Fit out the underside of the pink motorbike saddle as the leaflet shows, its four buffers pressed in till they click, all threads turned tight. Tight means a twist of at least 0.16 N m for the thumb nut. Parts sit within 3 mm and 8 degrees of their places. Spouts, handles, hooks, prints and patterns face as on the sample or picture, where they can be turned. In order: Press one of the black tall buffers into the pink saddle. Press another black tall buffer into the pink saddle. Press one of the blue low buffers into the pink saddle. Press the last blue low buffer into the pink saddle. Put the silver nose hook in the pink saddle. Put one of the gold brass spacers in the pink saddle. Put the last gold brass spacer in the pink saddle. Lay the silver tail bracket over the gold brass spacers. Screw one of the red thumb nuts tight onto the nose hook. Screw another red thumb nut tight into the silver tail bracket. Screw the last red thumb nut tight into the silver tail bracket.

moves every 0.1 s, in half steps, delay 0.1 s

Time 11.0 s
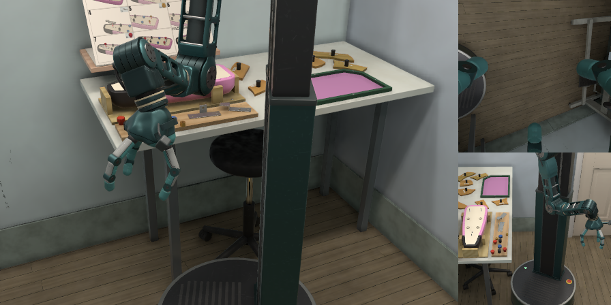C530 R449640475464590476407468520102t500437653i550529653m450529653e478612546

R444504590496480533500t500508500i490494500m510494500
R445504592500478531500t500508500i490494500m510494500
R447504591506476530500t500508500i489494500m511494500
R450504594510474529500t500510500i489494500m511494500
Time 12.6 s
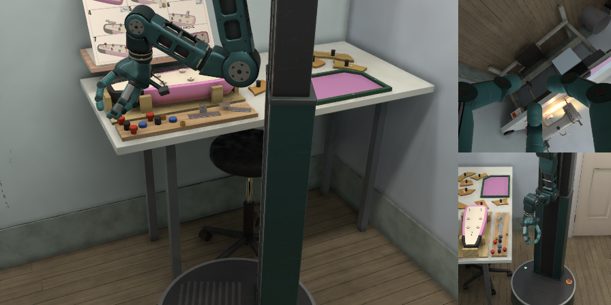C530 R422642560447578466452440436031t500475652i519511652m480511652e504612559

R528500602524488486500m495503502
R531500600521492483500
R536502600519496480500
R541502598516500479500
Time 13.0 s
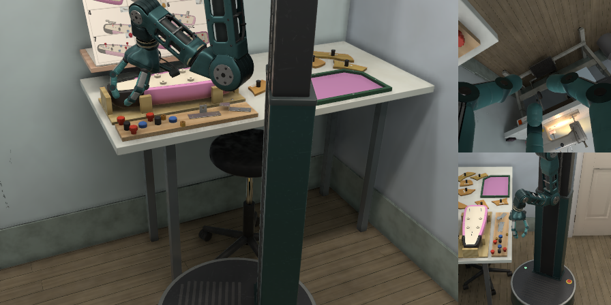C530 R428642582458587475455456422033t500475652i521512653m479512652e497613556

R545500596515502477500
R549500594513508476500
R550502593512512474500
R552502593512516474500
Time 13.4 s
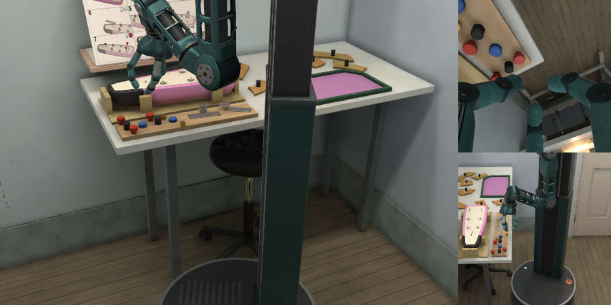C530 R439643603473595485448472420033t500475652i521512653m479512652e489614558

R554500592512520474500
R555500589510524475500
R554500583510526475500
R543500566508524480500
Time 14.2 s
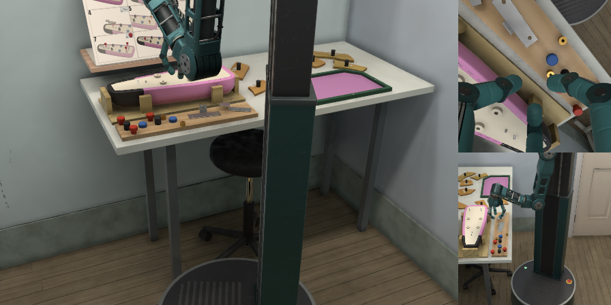C530 R459643633500600499423499436033t500475652i521512653m479512652e479613572

hold
hold
hold
R489514492500482500500
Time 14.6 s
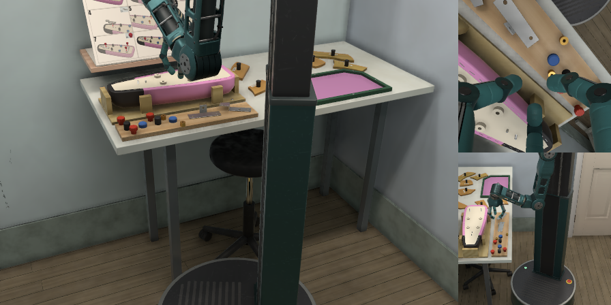C530 R459643633500600500423500436033t500475652i521512653m479512652e479613572

R480530483499462503500
R472542474499448503500
R467546469501440502500
R465550470502436504500
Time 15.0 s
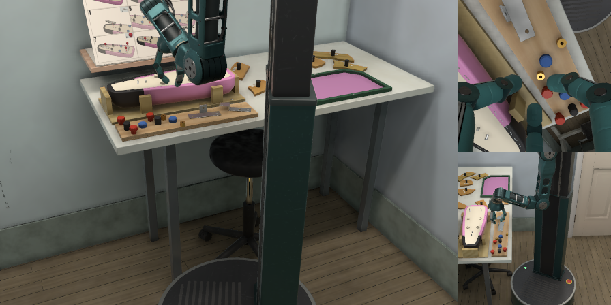C530 R454650629499600499445499416033t500475652i521512653m479512652e482614566

R465550470500436504500
R465550470500436504500
R466548472503436505500
R472540476503448505500
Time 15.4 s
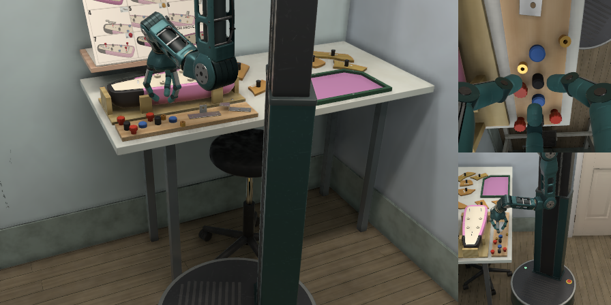C530 R447661622498600499491498400033t500475652i521512653m479512652e489613558

R480528481502462504500
R488516490501478502500
hold
R500500500
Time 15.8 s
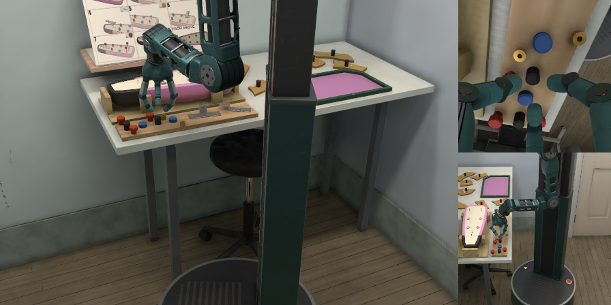C530 R443666619496600499516500401033t500475652i521512653m479512652e492613554

hold
R500502500
R498516501
R495530503
R495534503
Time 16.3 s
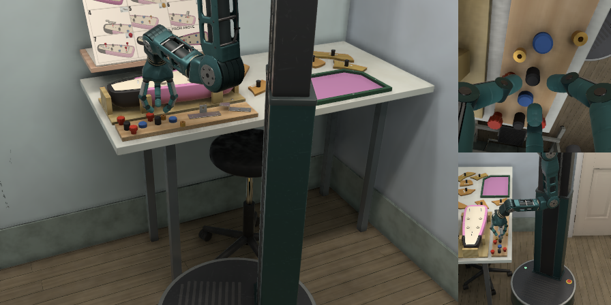C530 R443668619496600499515500401033t500475652i521512653m479512652e492613554

R496532502t500502500i497498500m502499500
R498530501t500505500i495497500m504498500
R500526500m504497500
R502516499t500505500i495497500m504497500
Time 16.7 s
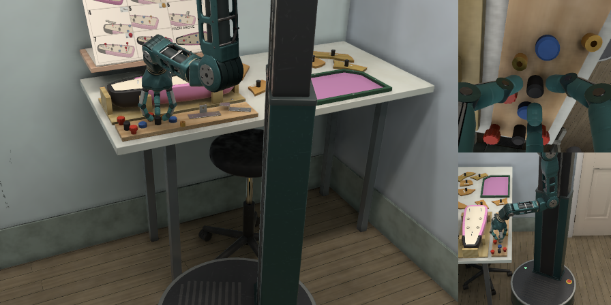C530 R442675620496600499515499401029t500477652i519511653m480512653e492613555

Rt500505500i495497500m504497500
Ri495497500m504497500
Rt500505500i495497500m505497500
Rt500505498i492495496m508495496
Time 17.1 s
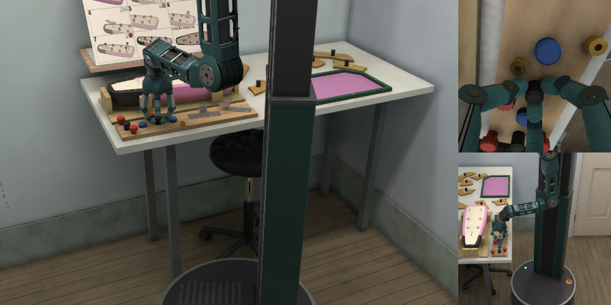C530 R442677620496600499515500401018t500483653i514508653m484509653e492613555

Rt500517490i477487484m523487485
Rt500527482i465480470m534480471
Rt500530479i463479465m537479467
R500496500t500529481i464479467m536479468
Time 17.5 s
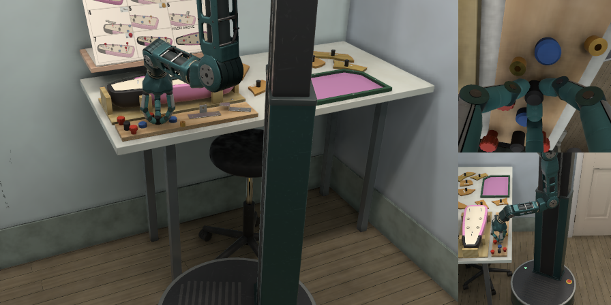C530 R442677620496600499515500401014t500485651i512507652m486508652e492613555

R498478501
R498456505
R497440526
R495434549
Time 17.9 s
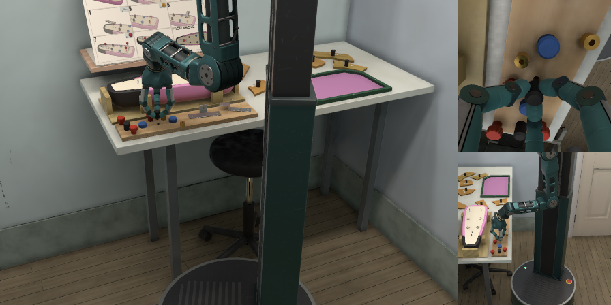C530 R442670621496600499515500401013t500485651i512507652m486508652e492613555

R491440571499500498500
R489450586
R489458595501500497500
R489464599503500496500
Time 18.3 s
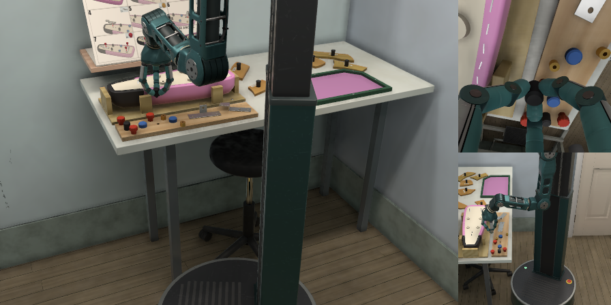C530 R440658637497600499515499401013t500485651i512507652m486508652e483614565

R489472599
R489476599501500497500
R489480599
R489482595501500497500
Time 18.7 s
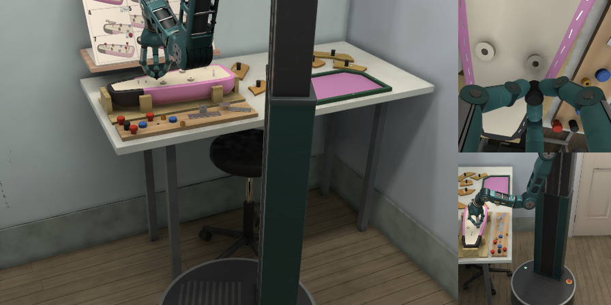C530 R438652658499600499515500401013t500485651i512507652m486508652e473610583

R492488575
R494492552
R498496523
hold
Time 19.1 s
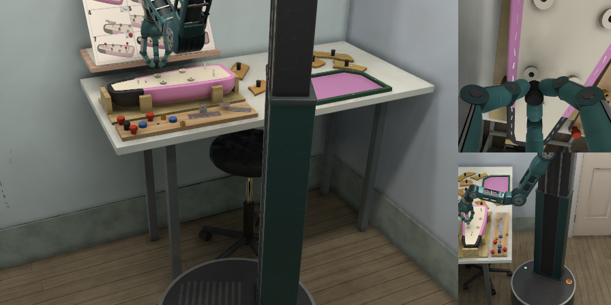C530 R436650673500600499515499401013t500485651i512507652m486508652e468604597

hold
R499500498
hold
R500510500
